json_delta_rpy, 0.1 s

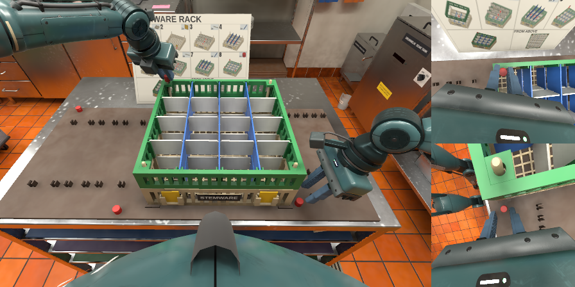R 350 -216 71, 0 34 -94, 100 -1 0, 28. L 677 144 175, 48 -13 -87, -27 -96 0, 16. Base. Head 0 48. Camera 108 0 505, 67 0 -74, 0 -100 0

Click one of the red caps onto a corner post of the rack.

{"left": {"position": {"x": 0.2, "y": -0.1, "z": -3.2}, "grip": 0.00}}
